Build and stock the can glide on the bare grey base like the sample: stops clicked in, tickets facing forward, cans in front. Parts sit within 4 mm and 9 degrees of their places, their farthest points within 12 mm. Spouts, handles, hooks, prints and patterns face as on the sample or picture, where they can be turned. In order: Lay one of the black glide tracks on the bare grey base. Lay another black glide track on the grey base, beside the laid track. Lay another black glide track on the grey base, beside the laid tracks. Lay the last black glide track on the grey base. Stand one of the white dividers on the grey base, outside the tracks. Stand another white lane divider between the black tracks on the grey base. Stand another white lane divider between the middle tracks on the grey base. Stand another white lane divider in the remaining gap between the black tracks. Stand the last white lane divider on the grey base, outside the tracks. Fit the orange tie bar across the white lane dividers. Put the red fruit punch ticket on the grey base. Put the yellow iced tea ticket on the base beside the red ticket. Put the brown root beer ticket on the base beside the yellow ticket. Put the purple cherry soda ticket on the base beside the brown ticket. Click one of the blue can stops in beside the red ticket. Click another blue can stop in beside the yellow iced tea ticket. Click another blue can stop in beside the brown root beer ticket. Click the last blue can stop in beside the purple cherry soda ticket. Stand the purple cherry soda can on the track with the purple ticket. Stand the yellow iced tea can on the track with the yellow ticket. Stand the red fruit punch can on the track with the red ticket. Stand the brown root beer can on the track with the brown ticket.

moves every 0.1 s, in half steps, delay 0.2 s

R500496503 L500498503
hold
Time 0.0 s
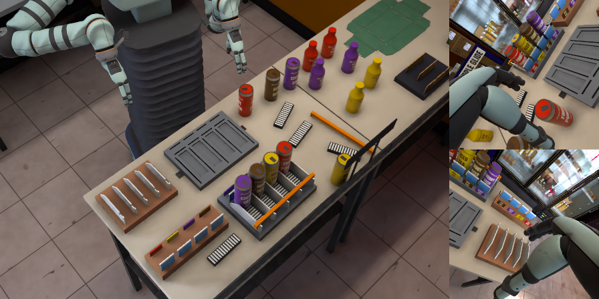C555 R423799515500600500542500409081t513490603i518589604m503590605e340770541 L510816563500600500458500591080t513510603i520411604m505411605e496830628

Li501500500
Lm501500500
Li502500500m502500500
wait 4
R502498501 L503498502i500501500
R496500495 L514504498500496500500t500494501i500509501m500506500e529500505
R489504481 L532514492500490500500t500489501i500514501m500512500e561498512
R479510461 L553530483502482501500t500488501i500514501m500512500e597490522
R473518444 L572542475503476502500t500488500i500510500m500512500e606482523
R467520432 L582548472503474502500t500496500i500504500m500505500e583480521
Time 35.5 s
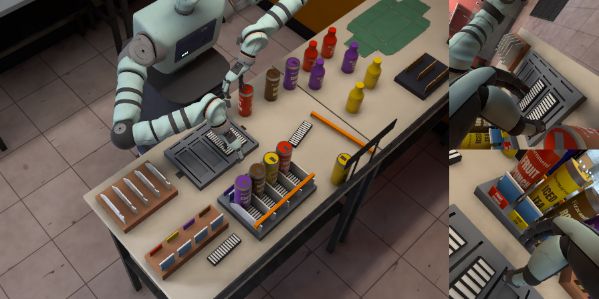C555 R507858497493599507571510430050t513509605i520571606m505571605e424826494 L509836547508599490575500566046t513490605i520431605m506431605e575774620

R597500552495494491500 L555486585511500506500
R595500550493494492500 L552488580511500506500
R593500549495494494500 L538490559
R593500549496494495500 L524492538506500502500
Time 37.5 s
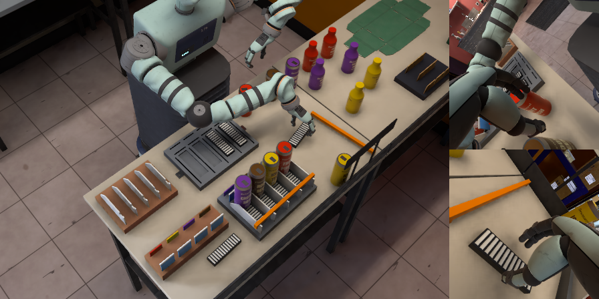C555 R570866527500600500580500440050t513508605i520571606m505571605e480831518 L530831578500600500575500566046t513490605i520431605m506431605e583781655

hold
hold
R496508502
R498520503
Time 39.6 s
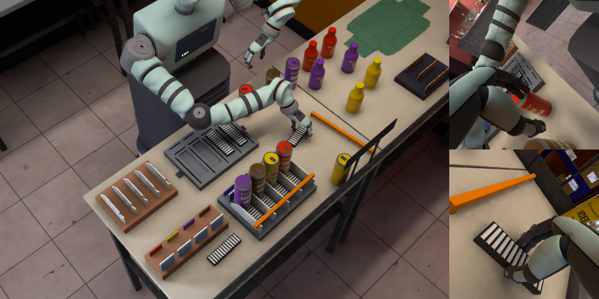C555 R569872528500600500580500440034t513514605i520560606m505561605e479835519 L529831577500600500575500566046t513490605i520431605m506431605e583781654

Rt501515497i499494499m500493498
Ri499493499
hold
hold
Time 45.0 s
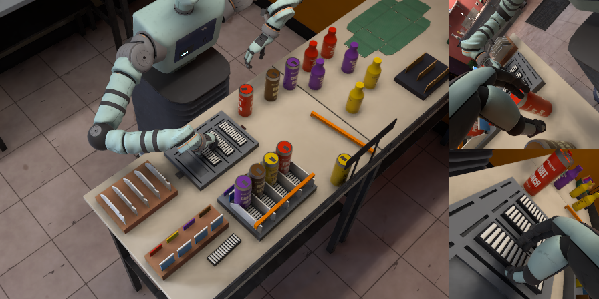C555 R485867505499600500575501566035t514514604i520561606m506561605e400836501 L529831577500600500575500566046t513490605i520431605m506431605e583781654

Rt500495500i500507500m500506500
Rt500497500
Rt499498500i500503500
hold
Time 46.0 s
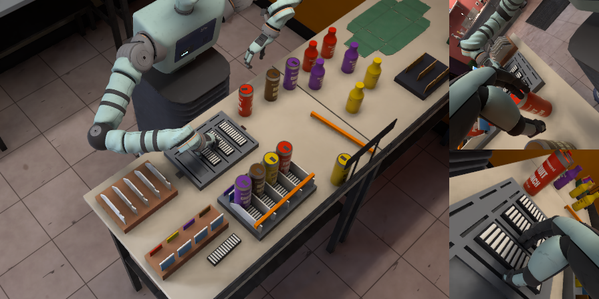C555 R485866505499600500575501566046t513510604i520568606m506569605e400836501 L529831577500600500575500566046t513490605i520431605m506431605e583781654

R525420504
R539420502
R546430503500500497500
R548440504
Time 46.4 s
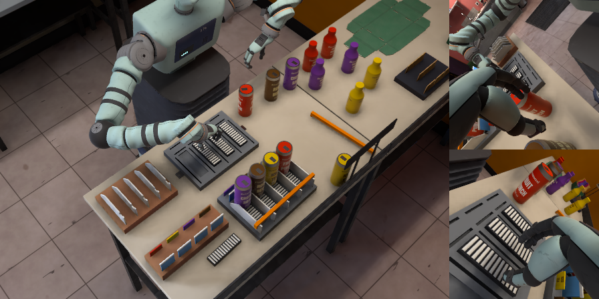C555 R488852505499600500575501566047t513510604i520568606m506569605e405829498 L529831577500600500575500566046t513490605i520431605m506431605e583781654

R536456502
R523474503
R509488502
R502494501
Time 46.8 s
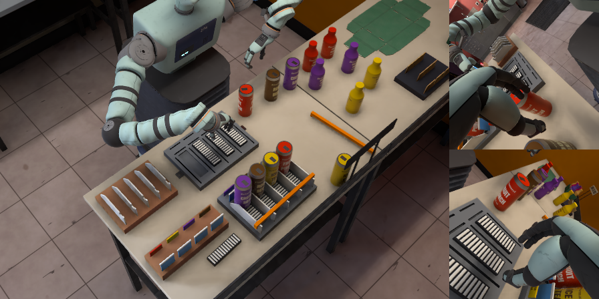C555 R498840505499600500575500566047t513510604i520568606m506569605e416823495 L529831577500600500575500566046t513490605i520431605m506431605e583781654

hold
hold
hold
B500494500
B500484500
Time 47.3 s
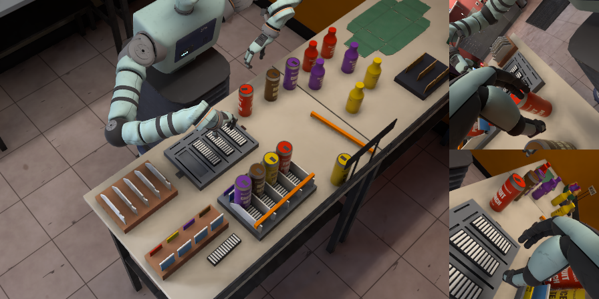C555 R500838505500600500575500566047t513510604i520568606m506569605e417822494 L529831577500600500575500566046t513490605i520431605m506431605e583781654

B500473501
B500463501
B500454501
B500446501
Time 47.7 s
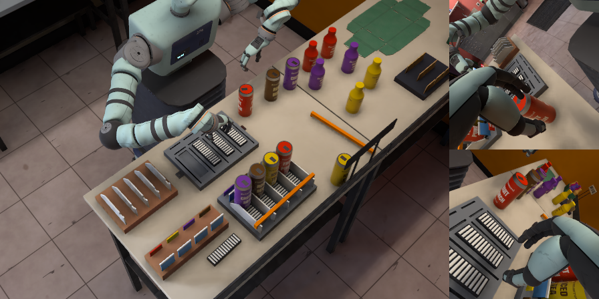C555 R496838502499600500575501566047t513510604i520568606m506569605e412822490 L525831574500600500575500566046t513490605i520431605m506431605e578781650

B500441501
B500437501
B500435501
B499435501
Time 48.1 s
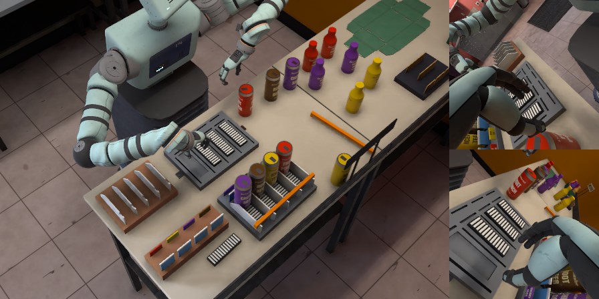C555 R475838484500600500575500566047t513510604i520568606m506569605e396822475 L504831556500600500575500566046t513490605i520431605m506431605e560781636

B499438501
R498496503 B500442501
B500448501
B500455501
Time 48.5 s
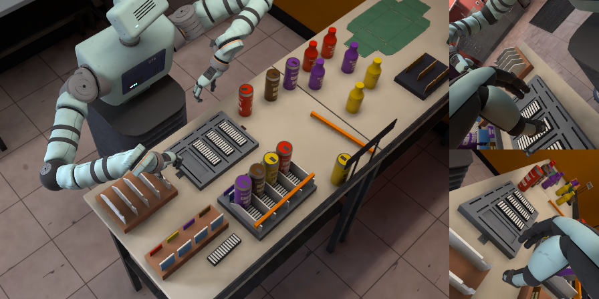C555 R454838465500600500575500567047t513510604i520568606m506569605e374822456 L483831537500600500575499566046t513490605i520431605m506431605e539781618

B500464501
B500475501
L504498508 B500486500
hold
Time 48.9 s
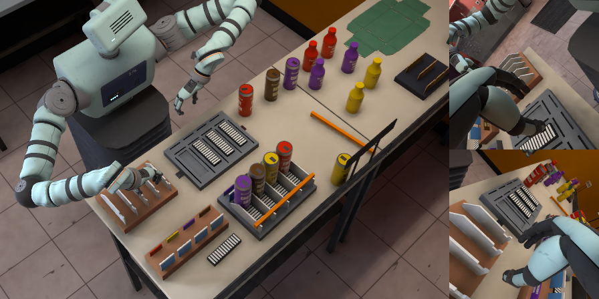C555 R440839453500600500574500567047t513510604i520568606m506569605e360822443 L469831525500600501574499567046t513490605i520431605m506431605e523781605

hold
hold
hold
hold
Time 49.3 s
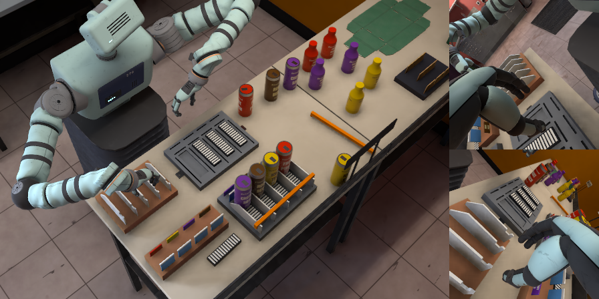C555 R439838453500600500574500567047t513510604i520568606m506569605e357822440 L468831525500600500574500567046t513490605i520431605m506431605e521781603

hold
hold
hold
R512496497500508500500t500499500i500502500m500502500
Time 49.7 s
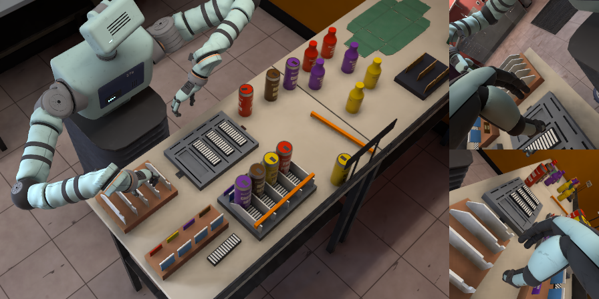C555 R439838452500600500574500567047t513510604i520568606m506569605e357822440 L468831524500600500575500567046t513490605i520431605m506431605e521781602

R525496487500516500500t500498500
R533494480500522500500
R540494478500526500500
R548494474498530499500
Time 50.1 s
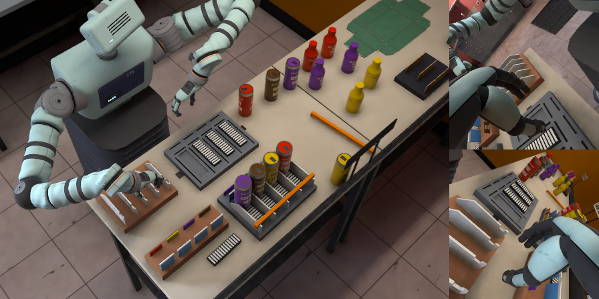C555 R443838450500600500580500561049t513509604i520570606m506570605e359822440 L468831524500600500575500567046t513490605i520431605m506431605e521781602

R553494470498534499500
R554496469498536499500
R554498469498536499500
R554498469498536499500
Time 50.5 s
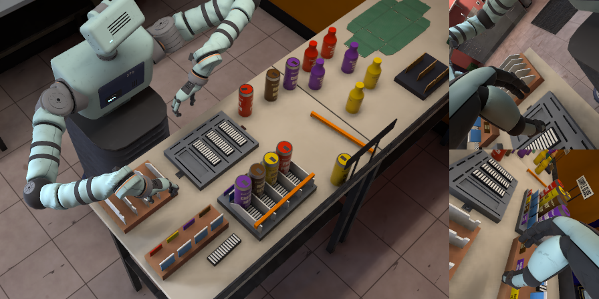C555 R454838443499600501592501540050t513508604i520570606m506571605e366821440 L468831524500600500575500567046t513490605i520431605m506431605e521781602

R554500469498536499500
R554502469498536499500
R556504470498536499500
R556506470498536499500
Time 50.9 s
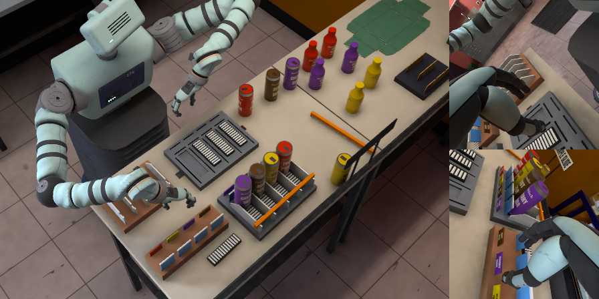C555 R466838436499600501599501514050t513508604i520570606m506571605e375820440 L468831524500600500575500567046t513490605i520431605m506431605e521781602

R554508469498534499500
R553512470498536499500
R553516470497536498500
R550520471497536498500
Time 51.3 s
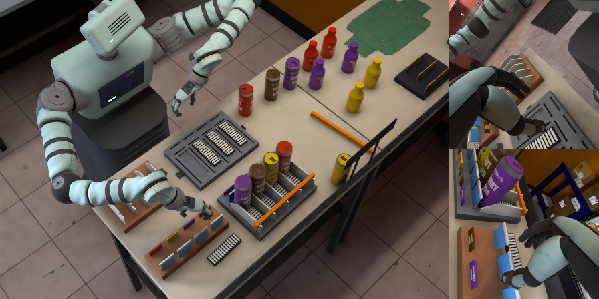C555 R479841428499600501599501487050t513508604i520570606m506571605e386818443 L468831524500600500575500567046t513490605i520431605m506431605e521781602

R548526471498536499500
R545532474498536499500
R540540478498536499500
R533546480498536499500
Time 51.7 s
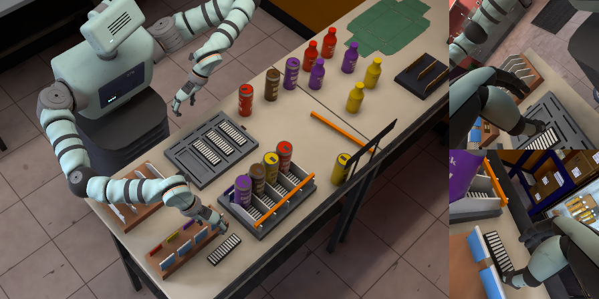C555 R490846422499600501592501461050t513508604i520570606m506571605e397818447 L468831524500600500574500567046t513490605i520431605m506431605e521781602

R527550485498536499500
R517552491498532499500
R509550495498528499500
R502540497498522499500
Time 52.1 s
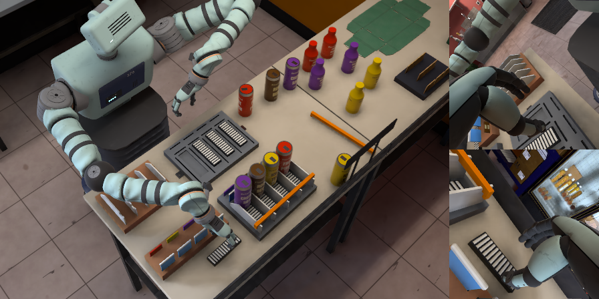C555 R498857417500600501578501438050t513508604i520570606m506571605e408820453 L468831524500600500575500567046t513490605i520431605m506431605e521781602

R499528502498514499500
R498514503
hold
R496496502
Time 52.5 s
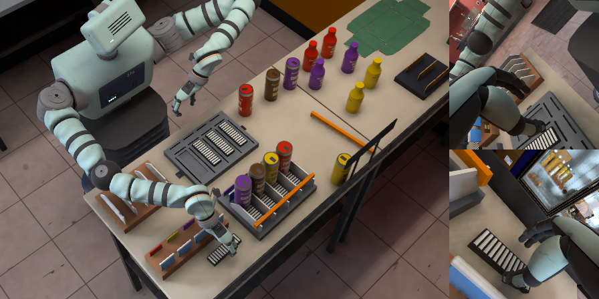C555 R499866417500600500569500427050t513508604i520570606m506571605e411823456 L468831524500600500575500567046t513490605i520431605m506431605e521781602

hold
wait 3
R493496502
hold
hold
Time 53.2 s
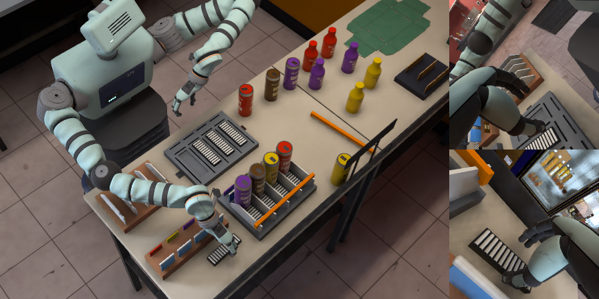C555 R499866417500600500569500427050t513508604i520570606m506571605e411824456 L468831524500600500575500567046t513490605i520431605m506431605e521781602

hold
R497510500
R497522500
R494526501
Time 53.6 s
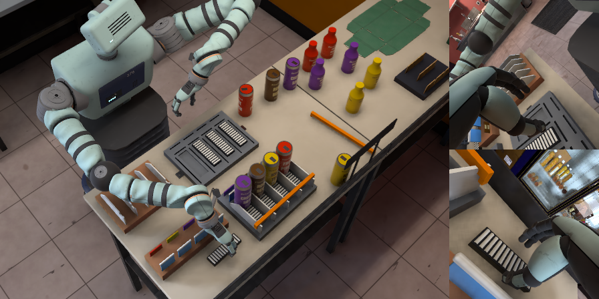C555 R499866417500600500569500427050t513508604i520570606m506571605e411824455 L468831524500600500575500567046t513490605i520431605m506431605e521781602

R494524501
R496512502500498500500
hold
hold
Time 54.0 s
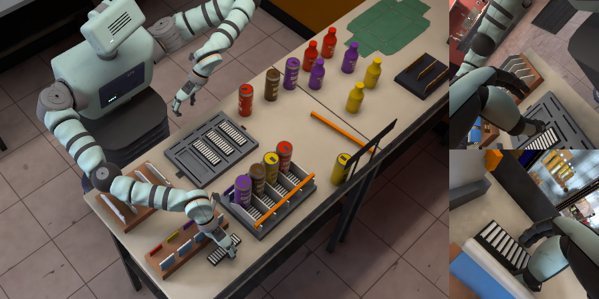C555 R499872416500600500569500427050t513508604i520570606m506571605e411827456 L468831524500600500575500567046t513490605i520431605m506431605e521781602

Rt500504500i500498500m500497500
Rt500506500i500495500m500495500
hold
Rt500505500i500495500m500495500
Rt500504500i500495500m500495500
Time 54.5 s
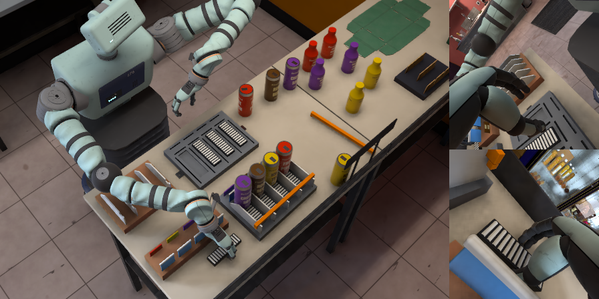C555 R498872416500600500569500428043t513512604i520567606m506567605e411827456 L468831524500600500575500567046t513490605i520431605m506431605e521781602

Rt500504500i500494500m500495500
Rt500503500i500494500m500495500
Rt500499500i500499500m500495500
Rt500503500i500498500m499499500
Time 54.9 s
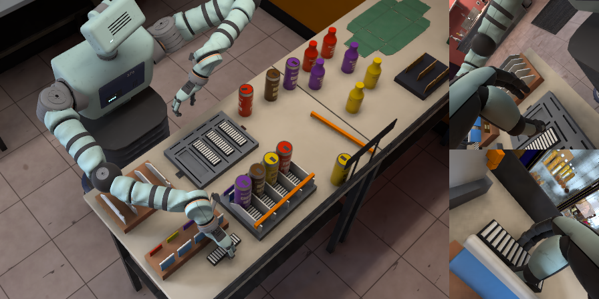C555 R498872416500600500569500428034t513515604i520562606m506562605e411827456 L468831524500600500575500567046t513490605i520431605m506431605e521781602

Rt501509499i499496499m499498499
Rt501515497i499493498m499497498
Rm500495498
Rt501514497i499492498m500493498
Ri499491498
hold
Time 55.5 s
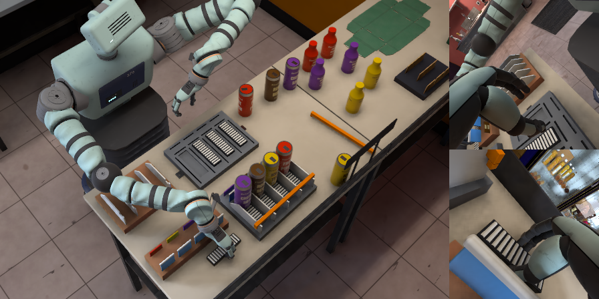C555 R498872416500600500569500428031t513517604i520560605m505560605e411827456 L468831524500600500575500567046t513490605i520431605m506431605e521781602

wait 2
R498496503e506482502
Re506472499
Re507474500
hold
Re505490504
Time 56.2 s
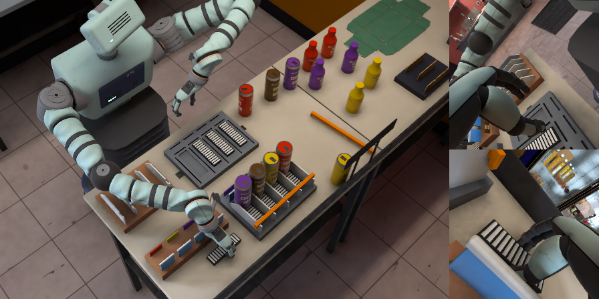C555 R499873417500600500569500428031t513517604i520560605m505560605e411824456 L468831524500600500575500567046t513490605i520431605m506431605e521781602

hold
hold
R496496502
hold
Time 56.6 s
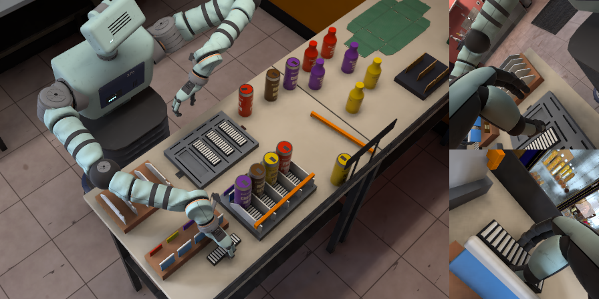C555 R499872416500600500569500428031t513517604i520560605m505560605e411821455 L468831524500600500575500567046t513490605i520431605m506431605e521781602

R496488502500498500500
R496472502500494500500
R496448505500486500500
R494418511500474500500
R491400518500466500500
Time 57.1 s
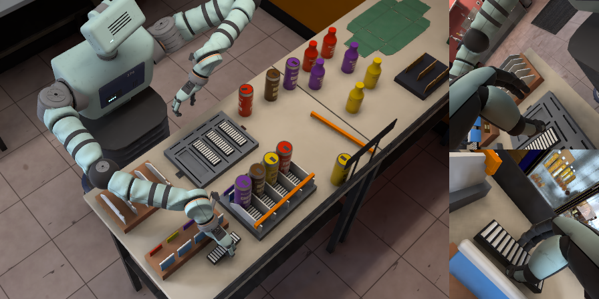C555 R499869416500600500572501430031t513517604i520560605m505560605e411820455 L468831524500600500575500567046t513490605i520431605m506431605e521781602

R487396530500464500500t500514497
R481398544501464498500
R478408559501462498500
R474422573500462500500e468468486
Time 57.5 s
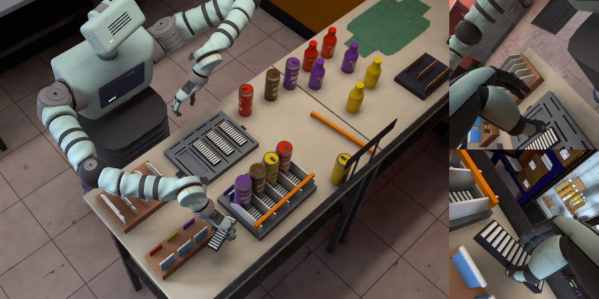C555 R497848421500600500587500451031t512517604i520560605m505560605e406812451 L468831524500600500575500567046t513490605i520431605m506431605e521781603

R470440585502462501500e470474487
R467456596502462501500e467486487
R465474602502462501500e471494488
R465486602502462501500
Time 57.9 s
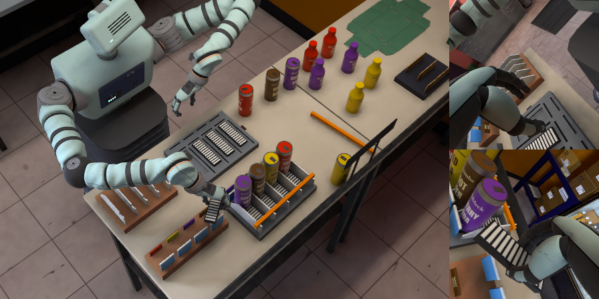C555 R492833438500600499597500477031t512517604i520560605m505560605e397805447 L468831524500600500575500567046t513490605i520431605m506431605e521781603

R465496602502462501500
R468504594502466501500
R474506576503474500500
R478510569503476500500
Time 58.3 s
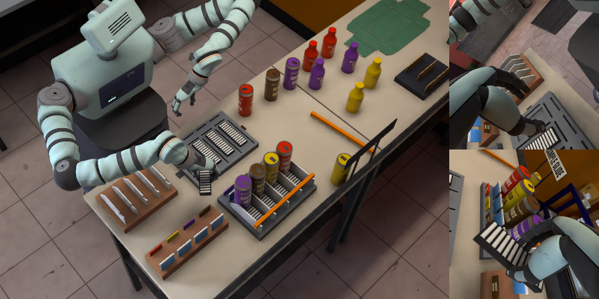C555 R484831460500600499600500506031t512517604i520560605m505560605e391804445 L468831524500600500575500567046t513490605i520431605m506431605e521781602

R476518575502472501500
R472530582502468501500
R470546585502464501500
R472560579502462501500
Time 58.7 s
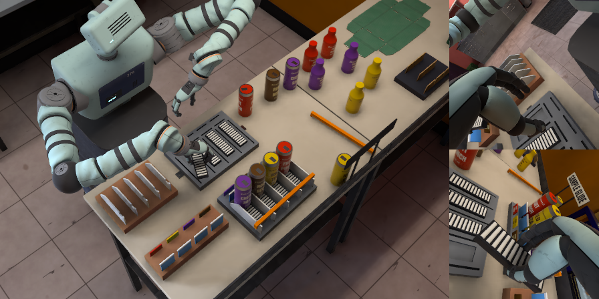C555 R479835476501600499596500526031t512517604i520560605m505560605e390806444 L468831524500600500575500567046t513490605i520431605m506431605e521781602

R477576566502462501500
R483584548502464501500
R489578527500470500500
R493562512500478500500
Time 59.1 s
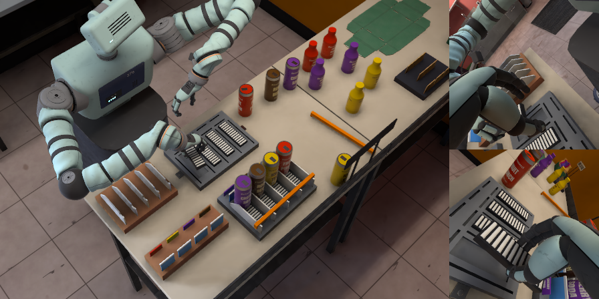C555 R474850492500600500585500552031t512517604i520560605m505560605e391816444 L468831524500600500575500567046t513490605i520431605m506431605e521781602

R495544506502486501500
R498526503500492500500
hold
R497498500
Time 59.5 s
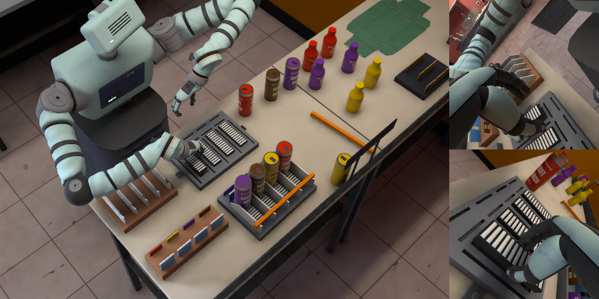C555 R473863495500600500576500565031t512517604i520560605m505560605e392827446 L468831524500600500575500567046t513490605i520431605m506431605e521781602

R497496500
hold
hold
hold
R500496500
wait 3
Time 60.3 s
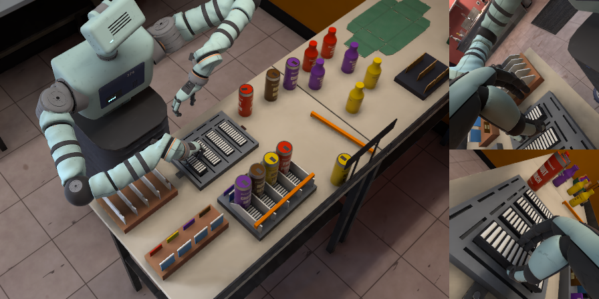C555 R473864495500600500576500565031t512517604i520560605m505560605e392828446 L468831524500600500575500567046t513490605i520431605m506431605e521781602

R499498502
R502500501499502502500
R503504502496502502500
R500506503
R499504502499500502500
